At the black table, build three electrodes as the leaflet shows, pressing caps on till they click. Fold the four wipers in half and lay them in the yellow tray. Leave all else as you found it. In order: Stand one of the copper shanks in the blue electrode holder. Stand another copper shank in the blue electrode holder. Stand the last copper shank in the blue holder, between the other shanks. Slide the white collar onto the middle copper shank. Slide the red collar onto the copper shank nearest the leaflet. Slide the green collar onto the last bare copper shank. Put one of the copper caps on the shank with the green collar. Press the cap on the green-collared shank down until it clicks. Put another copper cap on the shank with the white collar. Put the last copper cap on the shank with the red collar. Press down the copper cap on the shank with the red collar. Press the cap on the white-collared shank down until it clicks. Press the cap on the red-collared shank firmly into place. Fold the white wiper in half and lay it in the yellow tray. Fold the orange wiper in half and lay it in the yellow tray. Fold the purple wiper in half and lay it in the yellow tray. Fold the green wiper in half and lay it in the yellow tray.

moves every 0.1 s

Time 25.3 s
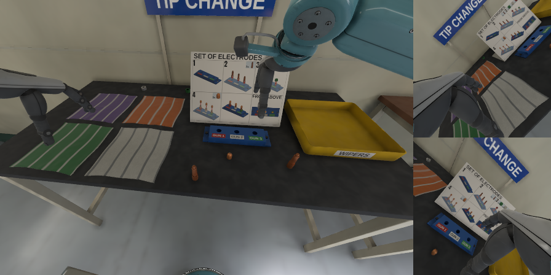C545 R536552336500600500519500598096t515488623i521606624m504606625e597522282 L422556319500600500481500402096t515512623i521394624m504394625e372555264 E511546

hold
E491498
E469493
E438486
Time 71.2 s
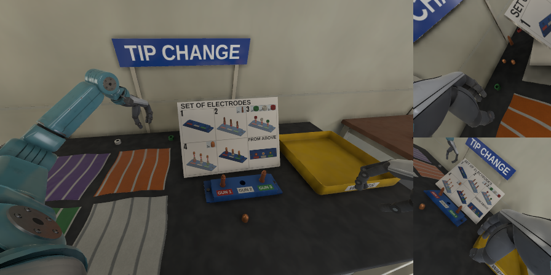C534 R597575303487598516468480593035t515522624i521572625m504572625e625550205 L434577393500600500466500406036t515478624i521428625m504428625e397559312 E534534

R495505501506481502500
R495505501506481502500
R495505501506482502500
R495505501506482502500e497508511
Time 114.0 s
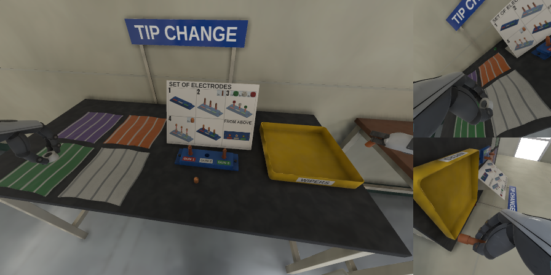C543 R654590349532550581409492541008t515535624i522557624m505559625e629573239 L397576317499600499508499400021t515472624i520435625m504436626e373563235 E488543

R461497532500491500500e504492521 L516506511501508499500
R461497532500491500500e504490521 L516506511500508499500
R462498531501492500500e503491523 L517507511500509500500
R462498531501492501500 L517507511500509500500t499489497i500506499
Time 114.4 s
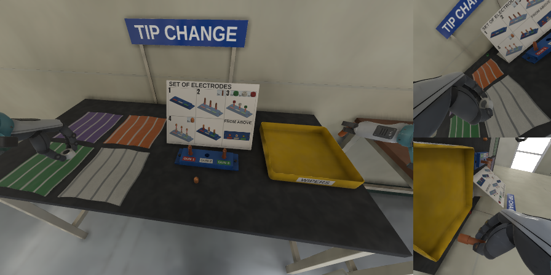C543 R637589363522550584405492529008t515535624i522557624m505559625e631569248 L404579322500600500495500400021t515472624i520435625m504436626e376566240 E488543

R461497529500492500500 L516506511500508500500
R459497524500492500500 L516506511501508500500
R457498518500493500500 L516506511501508500500
R454498510501494500500e501492509 L516506511500508500500
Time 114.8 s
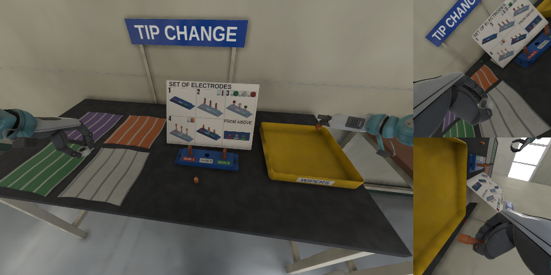C543 R619588372513550586402493519008t515535624i522557624m505559625e631566257 L411581327500600500483500401021t514472624i521435625m504436626e379569246 E488543

R452498503501495500500 L517506510500508500500
R450498498500495500500 L516506510500508500500
R449498496500495501500 L516506511500508500500t502489497i500506498m500506497
R449498496500495501500e503484507 L516506511500508499500
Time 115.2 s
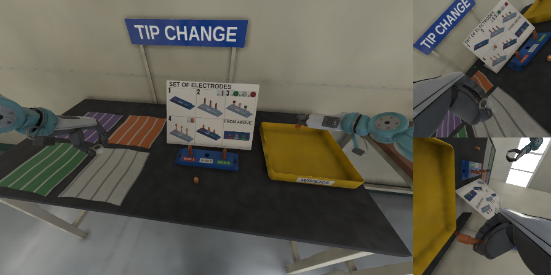C543 R597588372507550587401492513008t515535624i522557624m505559625e632562259 L418584331500600500472499404021t514472624i521435625m504436625e382570252 E488543

R449498496500495500500t501515494i499494498m500492496e503478511 L517507511501508499500
R449497496500495500500e500481515 L516507511501508500500
R450497496500495500500e497492516 L516506511500508500500
R450497496500496500500e493508516 L516506511500508500500
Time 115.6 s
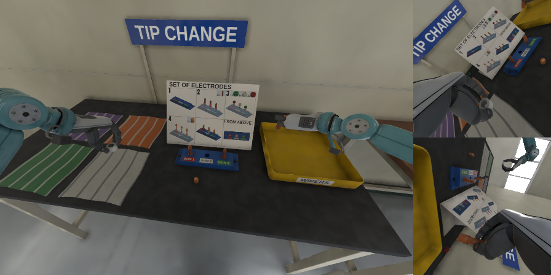C543 R575587370502550587400493506008t515535623i521557625m504559625e632554265 L425587336500600500460500408021t515472624i521436625m504436625e387572257 E488543

R449498496500496501500e489523516 L517506511500509500500
R448498495500495501500 L517506511501509500500
R449500494500496500500 L516506511501508500500
R450502492499498500500 L516506511500508500500
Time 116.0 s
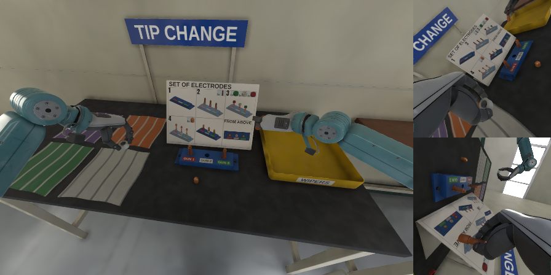C543 R553587368497550586400492501008t515535623i521557625m504559625e626566272 L432590341500600500449500414021t515472624i521436625m504436625e391573262 E488543

R450504490499500501500 L516507510500508500500
R450505489498501501500 L516506511500508500500
R451505489498501501500 L516506511500508500500
R451506488498501501500 L517506511500508500500
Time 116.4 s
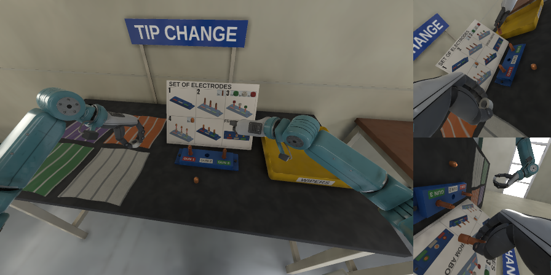C543 R532589363497553585400491503008t515535623i521557625m504559625e612582279 L439592346500600500439500421021t515472624i521436625m504436625e396573268 E488543

R451506488498501501500 L517506511501508500500
R450506488498501501500 L516506511501508500500
R451507488498501501500 L516506511500508500500
R456511489498501500500e457523504 L516506511500508500500
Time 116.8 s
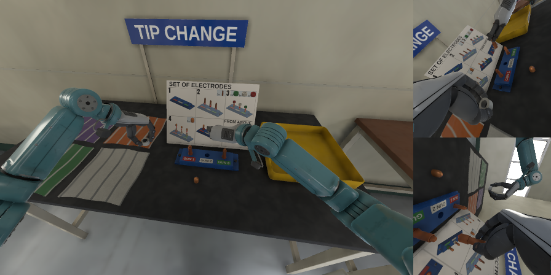C543 R511592358498555583401490505008t515535623i521557625m504559625e595593285 L446595350500600500430500429021t515472624i521436625m504436625e402572273 E488543

R463516491498501500500e463520498 L516506510500508500500
R476524493e478515492 L515506509500507500500
R489530496e492512488 L513505508501507500500
R497530498e499509487 L511503507501506500500
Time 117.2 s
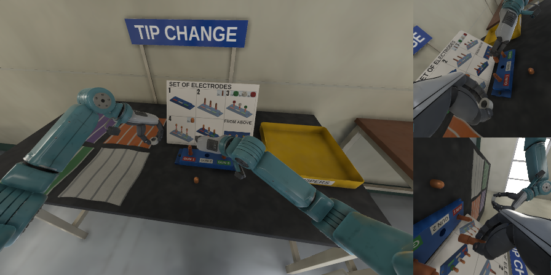C543 R502603356499557582401490506008t515535623i521557625m504559625e584600282 L452598354500600500422500437021t515472624i521436625m504436625e408571277 E488543

R499526499e501507489 L509503506500504500500
R500520500e501505491 L507502505500503500500
R500515500e501503494 L505502503
R500507500 L502501502500501500500
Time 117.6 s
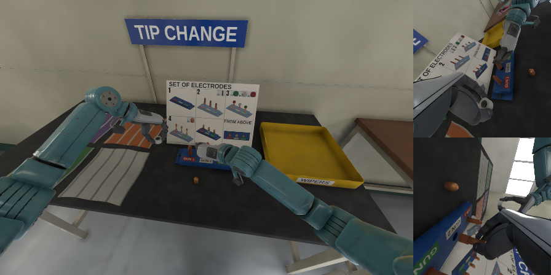C543 R502611356499557582401490506008t515535623i521557625m504559625e584603278 L455599356500600500420500440021t515472624i521436625m504436625e411570280 E488543

Lt502488497m501504499
hold
hold
hold
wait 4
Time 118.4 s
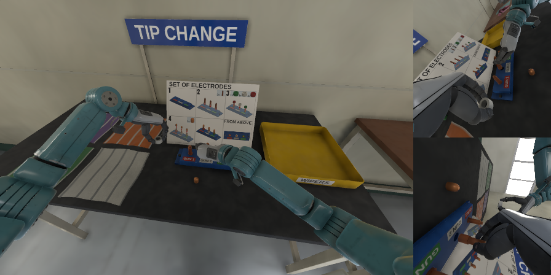C543 R502612356499557582401490506008t515535623i521557625m504559625e584603278 L455599356500600500420500440021t515472624i521435625m504436625e412570280 E488543

R500500500498500499500
R500501501496500498500
R499501502494501496500
R499501503493500495500
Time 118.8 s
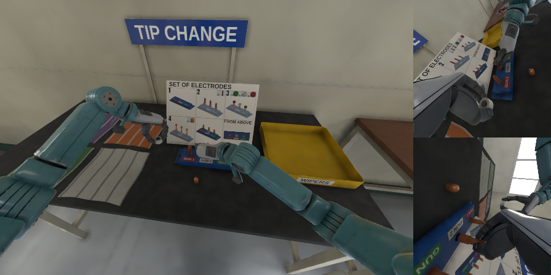C543 R502612356502562578400494507008t515535623i521557625m504559625e583602281 L455599356500600500420500440021t515472624i521435625m504436625e412570280 E488543

R499501502493500496500
R500501502495500497500
hold
hold
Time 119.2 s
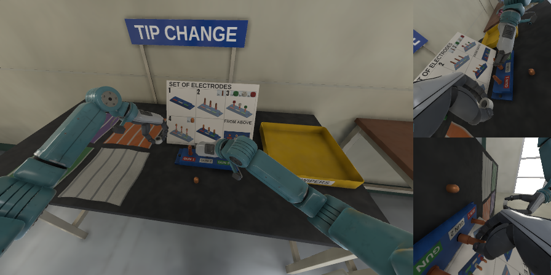C543 R502613357504566575400498507008t515535623i521557625m504559625e582600284 L455599356500600500420500440021t515472624i521435625m504436625e412570280 E488543

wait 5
R500500500499500500500
R500501500
R500502500
hold
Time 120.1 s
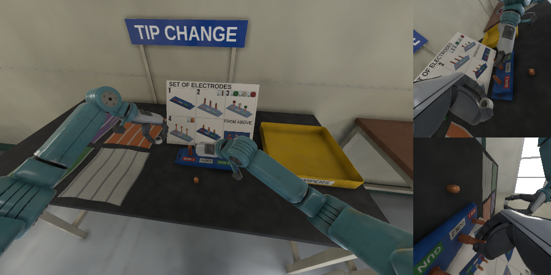C543 R502613357504567574400498507008t516535623i521557625m504559625e582600284 L455599356500600500420500440021t515472624i521435625m504436625e412570280 E488543

R500502500
R500503500
R500503499
R500502499
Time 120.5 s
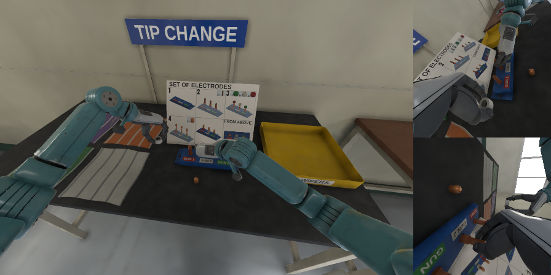C543 R502614357504567574400499507008t515535623i521557625m504559625e582600284 L455599356500600500420500440021t515472624i521435625m504436625e412570280 E488543

R500501500
hold
hold
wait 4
R500502500
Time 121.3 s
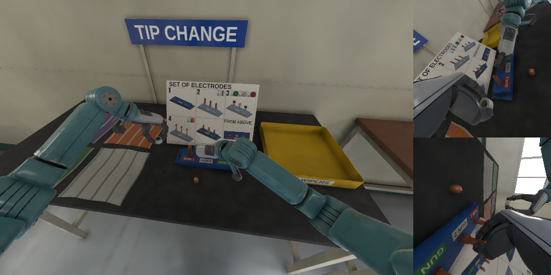C543 R502615357504567574400498507008t515535623i521557625m504559625e582600284 L455599356500600500420500440021t515472624i521435625m504436625e412570280 E488543

R500504500
R500505499
R500505499
R500505500
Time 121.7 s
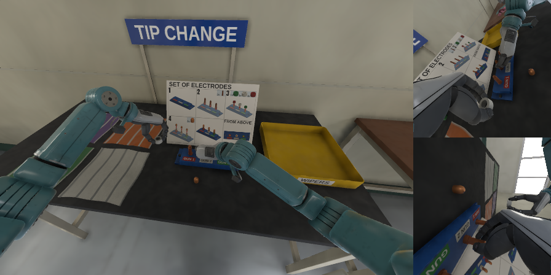C543 R502617357504567574400498507008t515535623i521557625m504559625e582601283 L455599356500600500420500440021t515472624i521435625m504436625e412570280 E488543

R500505500
R500504500t499514495m500492496
R500503500
hold
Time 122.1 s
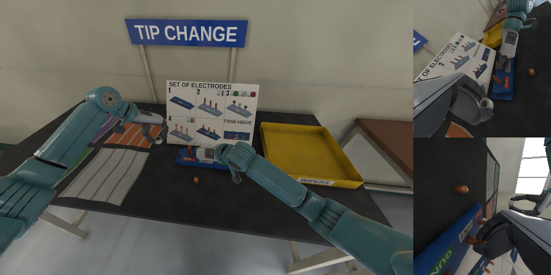C543 R502619357504567574400498507008t515535623i521557625m504559625e582601282 L455599356500600500420500440021t515472624i521435625m504436625e412570280 E488543

R500501500
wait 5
Rt500507498i500497499m500496498
R500500500t501500500i500499500m500499500
Rt500499500i500501500m500501500
Rt500499500i500502500m500502500
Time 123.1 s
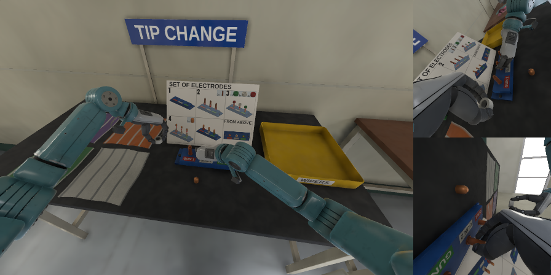C543 R502619357504567574400498507011t515533624i521558625m503560625e582601282 L455599356500600500420500440021t515472624i521435625m504436625e412570280 E488543

Rt500498500i500503500m500502500
Rt500498500i500503500m500503500
Rt500491500i500510500m500509500
Ri500510500m501509500
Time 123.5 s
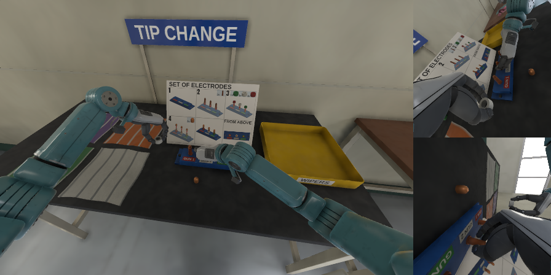C543 R502619357504567574400498507023t515528624i521565625m503566625e582601282 L455599356500600500420500440021t515472624i521435625m504436625e412570280 E488543

hold
hold
R500493500t500498501 L503500500
R500487500 L507500500500499500500
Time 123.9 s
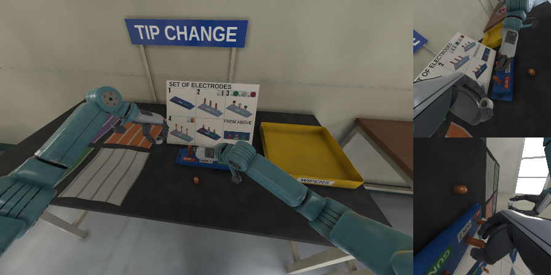C543 R502617357504567574400498507033t515523624i521570625m504571625e582601283 L455599356500600500420500440021t515472624i521435625m504436625e412570280 E488543

R500481500i500501500 L510500500500498500500
R500478500499500500500 L512500500500497500500
R502476499498501500500 L514501500500497500500i499507498m500505498
R505477498497503501500 L517501501500497500500
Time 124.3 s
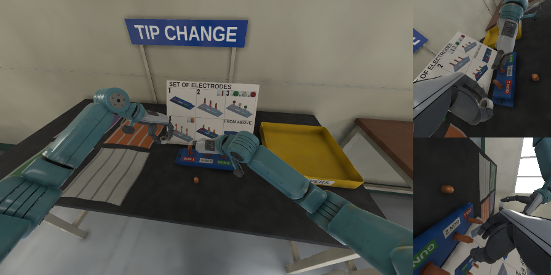C543 R503609357504568573400499507034t515522625i521571625m504571625e582598286 L460599356500600500422500437021t515472624i521435625m504436625e414571281 E488543

R508482496494506502500 L519501501500496500500
R511487494491508502500 L520500501501495500500
R512491494489509502500 L521501500501496500500
R513492494489510502500 L521501500500496500500
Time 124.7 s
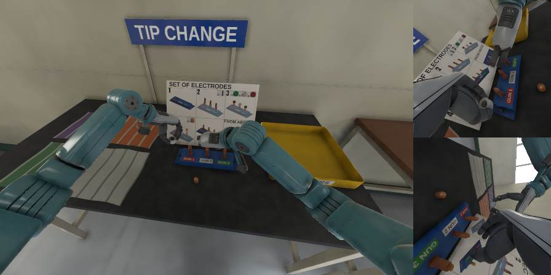C543 R508603354510578562402497520034t515522625i521571625m504571625e581597288 L470599357500600500427500432021t515472624i521435625m504436625e418572282 E488543

R513493494489510502500 L521501501500496500500
R513493493489510502500 L521501501500496499500
R514493494489510502500 L521501501500495499500
R514493495489509502500 L521501501500495500500
